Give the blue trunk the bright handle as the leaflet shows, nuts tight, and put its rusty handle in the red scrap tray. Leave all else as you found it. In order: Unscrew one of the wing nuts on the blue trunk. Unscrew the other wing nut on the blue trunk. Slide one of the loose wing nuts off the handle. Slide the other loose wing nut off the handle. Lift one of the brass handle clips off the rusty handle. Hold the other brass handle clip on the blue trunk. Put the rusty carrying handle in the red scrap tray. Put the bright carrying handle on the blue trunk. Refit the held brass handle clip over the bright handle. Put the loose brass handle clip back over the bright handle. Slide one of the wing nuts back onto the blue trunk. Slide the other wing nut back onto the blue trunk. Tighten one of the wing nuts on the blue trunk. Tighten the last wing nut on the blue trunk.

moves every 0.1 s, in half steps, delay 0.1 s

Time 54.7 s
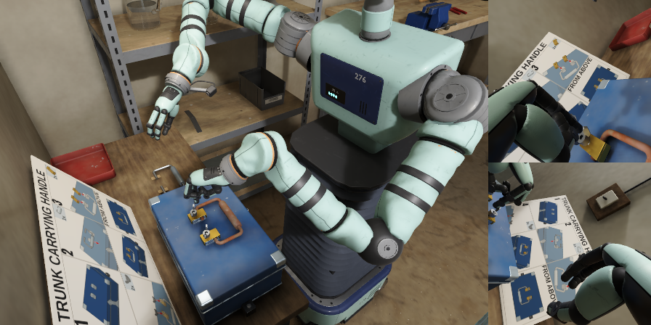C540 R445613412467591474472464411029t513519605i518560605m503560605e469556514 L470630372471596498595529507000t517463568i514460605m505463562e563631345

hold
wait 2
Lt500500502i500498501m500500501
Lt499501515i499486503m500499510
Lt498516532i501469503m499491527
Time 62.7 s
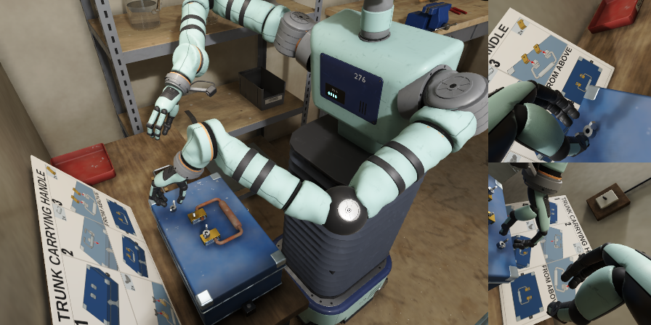C540 R445613413467591474472464411029t513519605i518560605m503560605e470556514 L456634376500600500600500507023t513477604i520441605m505441605e544612348

L568488434
L570496433t500501500
L563498438
L550498450
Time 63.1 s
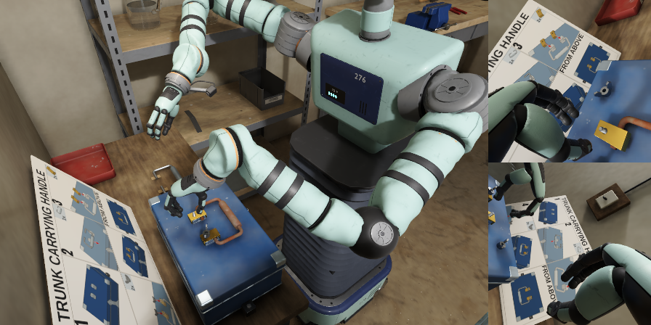C540 R445613412467591474472464411029t513519605i518560605m503560605e470556514 L467630364499600500600501507028t513481605i520440605m506440605e555614336

L539498463
L523498480
hold
hold
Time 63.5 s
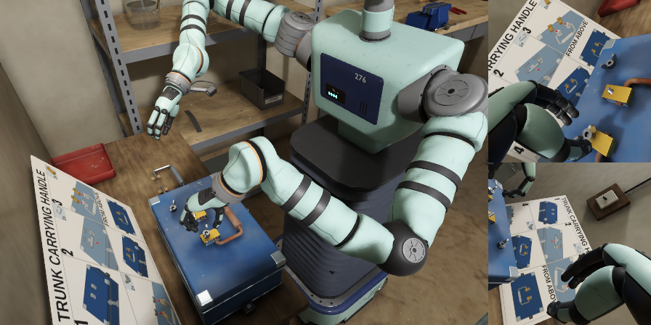C540 R445612412467591474472464411029t513519605i518560605m503560605e470556515 L477630354500600500600500507029t513481604i520440605m506440605e563615330

hold
L503508501500504500500t500499500i500499500
L503518501500510500500t500495499i500501500m500501500
L502522499500510500500t500498500
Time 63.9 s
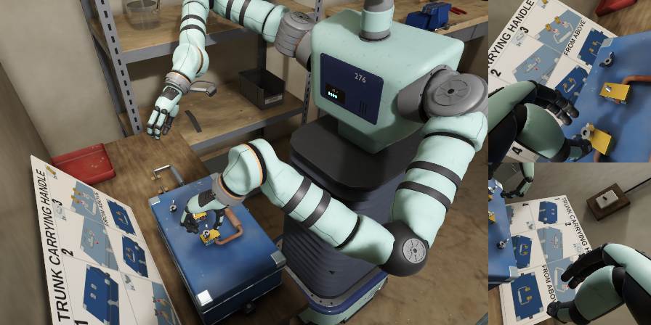C540 R445613412467591474472464411029t513519605i518560605m503560605e469556514 L477632354500600500600500505028t513481604i520440605m506440605e564616330

L502520499500508500500t500498500i500500501
L503510501t500495499i500502500m500502500
Lt500501500i500499500m500499500
Lt500497500i500502500m500502500
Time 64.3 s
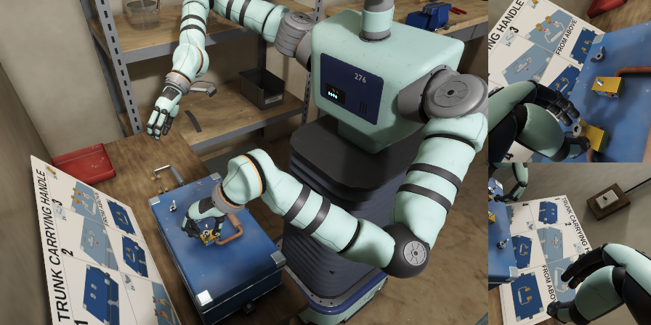C540 R445613412467591474472464411029t513519605i518560605m503560605e470556514 L477636354500600500600500500024t513478604i520440605m505441605e565618331

Lt500501501i500502500
Lt500497500i500505500m500504500
Lt500497500i500505500m500504500
L503498501500502500500t500496500i500505500m500504500
Lt500497500i500505500m500504500
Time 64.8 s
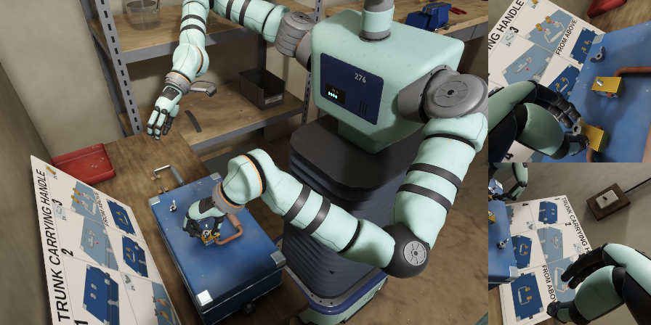C540 R445613412467591474472464411029t513519605i518560605m503560605e470556514 L477636354500600500600500499016t513475604i520446605m505445605e565618331

Lt500497500i500505500m500504500
Lt500496500i500505500m500504500
Lt500501500i500505500m500504500
Lt500499499i500501499m500499500
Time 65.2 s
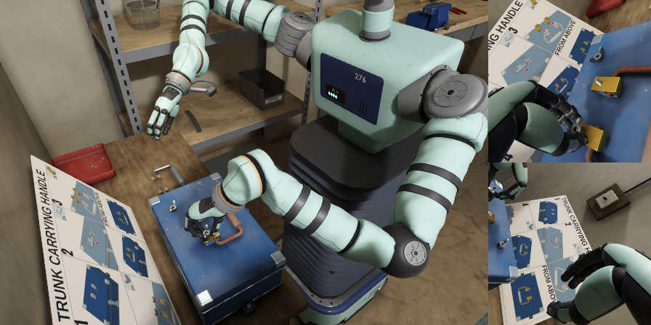C540 R445613412467591474472464411029t513519605i518560605m503560605e470556514 L477636354500600500600500499010t513472605i520450606m505450605e565618331

Lt500494498i499502499m500501499
L502494499t501491498i499502499m500502499
L503486501t501493498
L503478498i500503499
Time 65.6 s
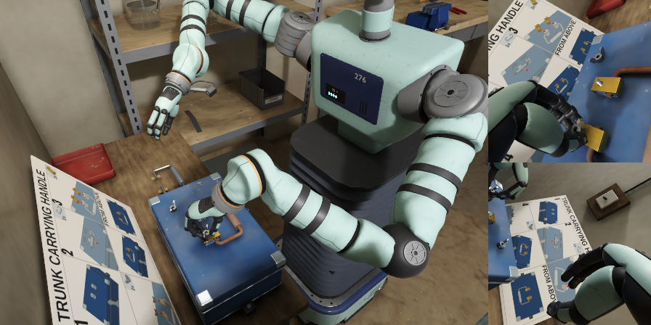C540 R445613412467591474472464411029t513519605i518560605m503560605e469556514 L477636354500600500600500499008t513472604i520451605m506450605e565618331

L503478489500498500500
L503484477500496500500t500495499
L505494460500494500500
L504502444501492502500
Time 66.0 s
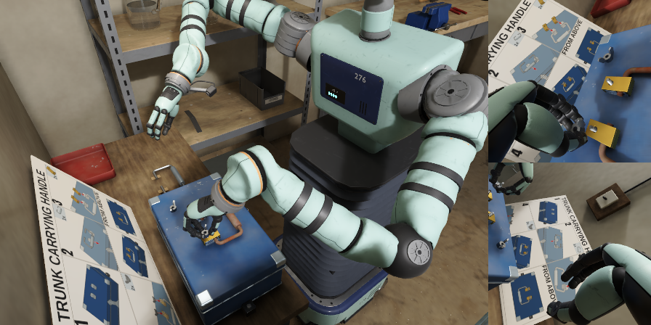C540 R445613412467591474472464411029t513519605i518560605m503560605e470556514 L477632352500600500600500500008t513471604i520451605m506449605e565616329

L507512440501492502500
L506520448498492501500
L503524470
L503526489
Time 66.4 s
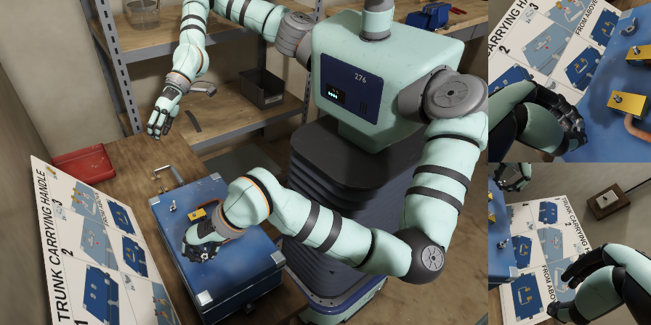C540 R445613412467591474472464411029t513519605i518560605m503560605e470556514 L477636339500600500600500507008t513471604i520451605m506449605e569616327

L503522501
L501516502t501496499i499502499
L503506501t500499500i500501500m500501500
L503500501t500501500i500499500m500499500
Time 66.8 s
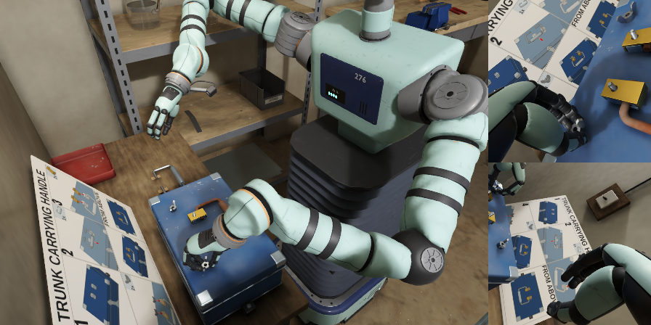C540 R445613412467591474472464411029t513519605i518560605m503560605e470556514 L477641338500600500600500507008t513471604i520451605m506449605e570619328

Lt500501500i500499500m500498500
Lt500502500i500498500m500498500
Lt500503500i500497500m500497500
Lt500507500i500492500m500495500
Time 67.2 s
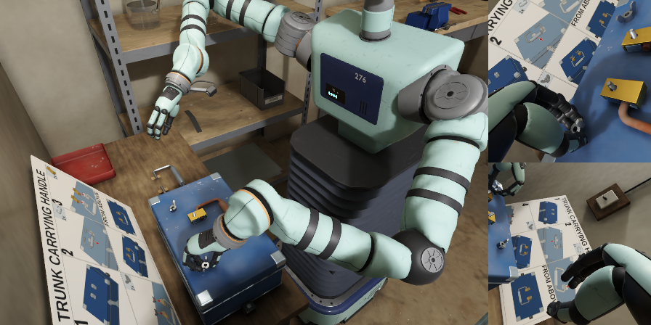C540 R445612412467591474472464411029t513519605i518560605m503560605e469556514 L477641338500600500600500507011t513473604i520449605m506447605e570619328

Lt500508500i500492500m500495500
Lt500508500i500493500
Li499495500
hold
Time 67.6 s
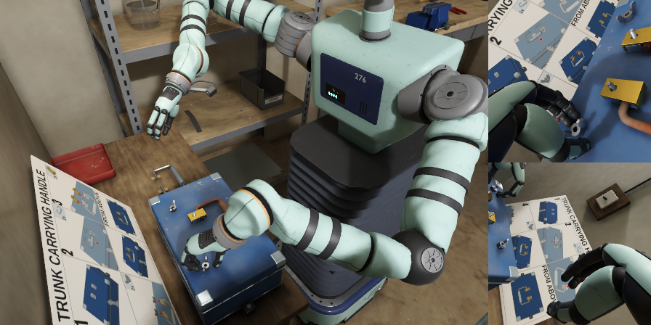C540 R445613412467591474472464411029t513519605i518560605m503560605e469556514 L477641338500600500600500507025t513480604i520441605m506442605e570619328

Lt500500501i499500500
Lt500495500i500502500m500502500
Lt501492499i500504499m500503499
Lt501492498m500503499
L503494501t500501500i501501500m500499500
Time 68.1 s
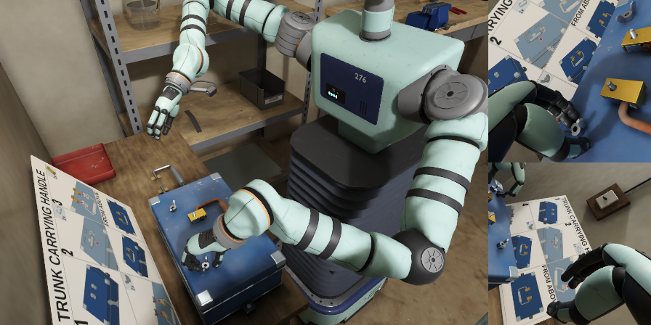C540 R445612412467591474472464411029t513519605i518560605m503560605e470556514 L477641338500600500600500507020t513477604i519442605m506444605e570619328

L503478501
L501460502t499507501i500496501m500495501
L499452514500494500500t500510500i500491500m500490500
L495456531500486500500t500514500i500487500m500486500
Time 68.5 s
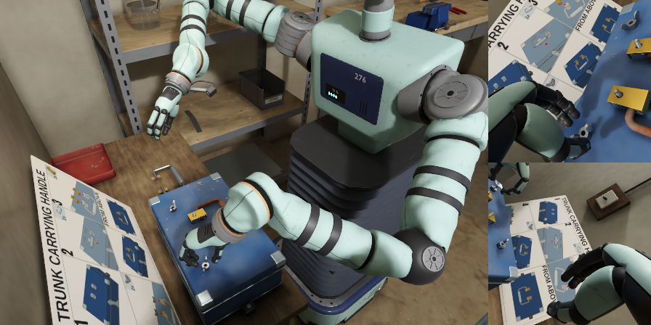C540 R445612412467591474472464411029t513519605i518560605m503560605e470556514 L477636339500600500600500508026t513480604i520441605m506441605e569617327

L490474550500478500500
L486488566500470500500i500494500e456504532
L484496572500468500500
L482498573500468500500
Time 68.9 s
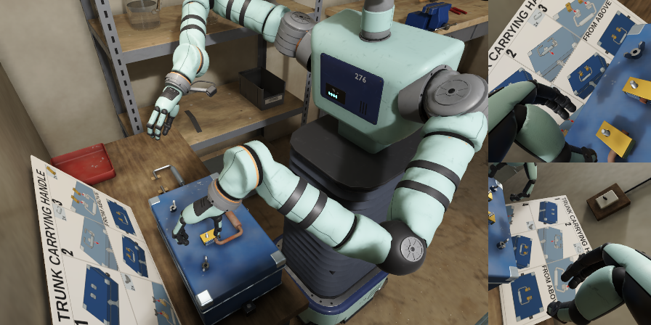C540 R445613412467591474472464411029t513519605i518560605m503560605e469556514 L474631351500600500596500526050t513492604i520429605m506429605e562615331

L484500572500470500500
L486502566500472500500
L490506554500478500500
L494506541501486502500
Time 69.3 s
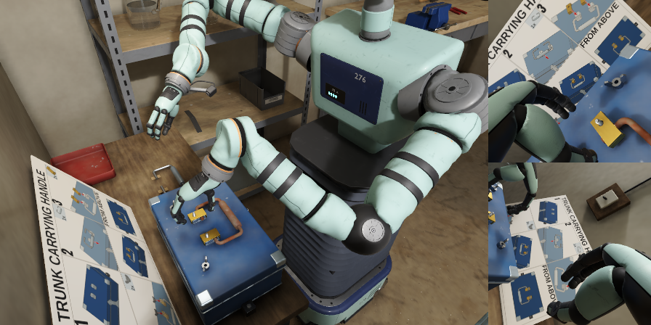C540 R445613412467591474472464411029t513519605i518560605m503560605e469556514 L470632366500600500588500547051t513493604i520429605m506429605e552616341

L498502520
L501498506500498500500
hold
hold
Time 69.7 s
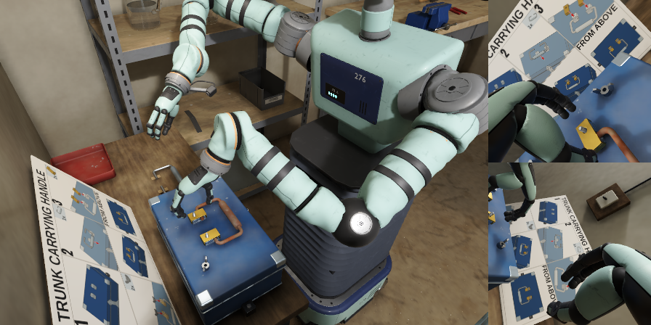C540 R445613412467591474472464411029t513519605i518560605m503560605e469556514 L469633370500600500586500551051t513493604i520429605m506429605e549617345

L503510498
L503524498
L503528498
L503522498
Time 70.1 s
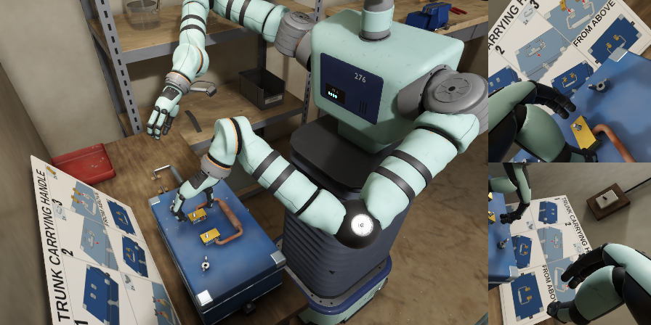C540 R445613412467591474472464411029t513519605i518560605m503560605e469556514 L469637370500600500586500551051t513493604i520429605m506429605e550618345

L504512500
hold
hold
Lt500496500i500503500m500503500
Lt500494500i500505500m500505500
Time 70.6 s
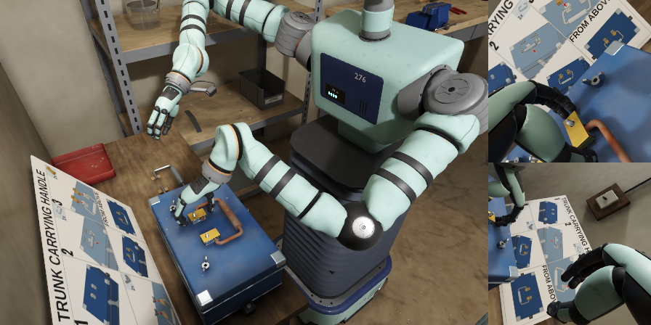C540 R445613412467591474472464411029t513519605i518560605m503560605e470556514 L469640370500600500586500551051t513493604i520429605m506429605e551620345

Lt500494500i500505500
Lt500495500i500505500m500505500
Lt500496500i500505500m500505500
Lt500496500i500505500m500505500
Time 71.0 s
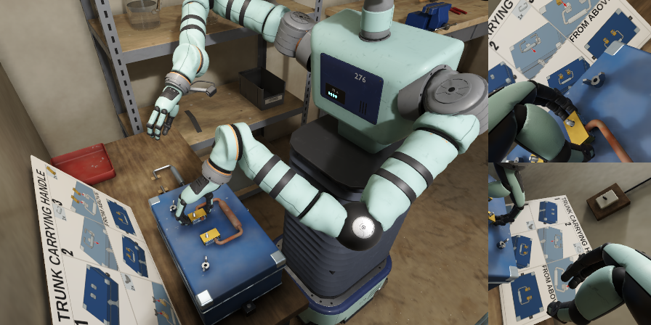C540 R445613412467591474472464411029t513519605i518560605m503560605e469556514 L469640370500600500586500551039t513486604i520435605m506435605e551619345

Lt500501500i500505500m500505500
Lt500498500i500501500m500501500
Lt500493499i499502499m500502499
Lt501491499
L503494501t501491499i500504500m499504499
L502486499
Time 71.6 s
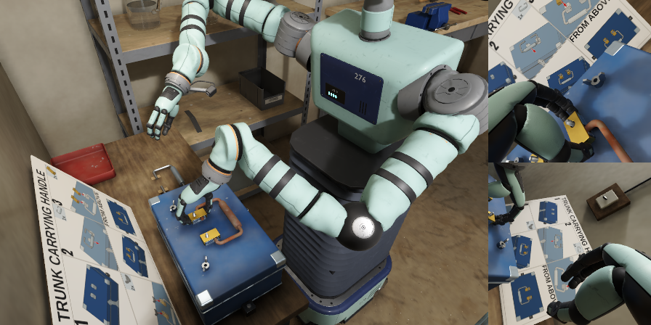C540 R445613412467591474472464411029t513519605i518560605m503560605e470556514 L469640370500600500586500551035t513485604i520437605m506437605e551619345

L502480499
L503476501t500492499m500504499
L504474502
L504480514
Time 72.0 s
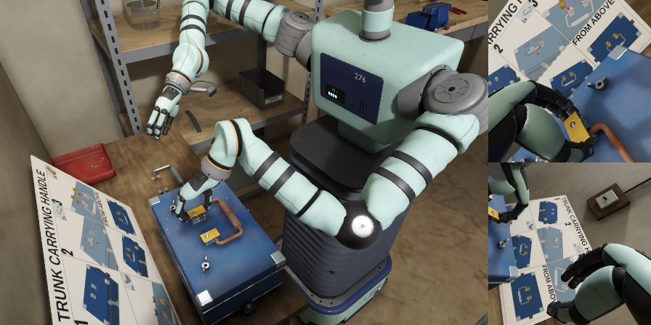C540 R445613412467591474472464411029t513519605i518560605m503560605e470556514 L469637370500600500586500551035t513485604i520437606m505437605e550618345

L500488528
L500496544
L500502556e481498527
L499506558e478484518
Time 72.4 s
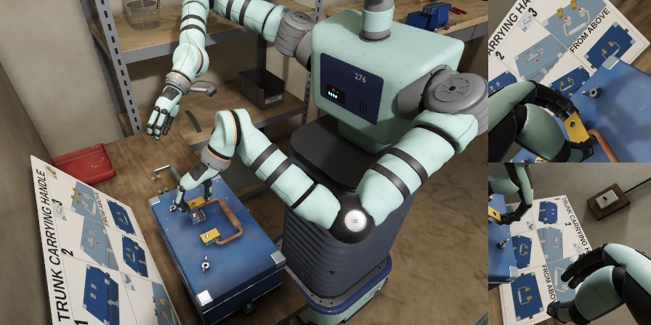C540 R445613412467591474472464411029t513519605i518560605m503560605e470556514 L469635376500600500586500551035t513485604i520437606m505437605e547618349

L499508554e478474506
L502514531e487478498
L503518510e499490494
L503516501e501498495
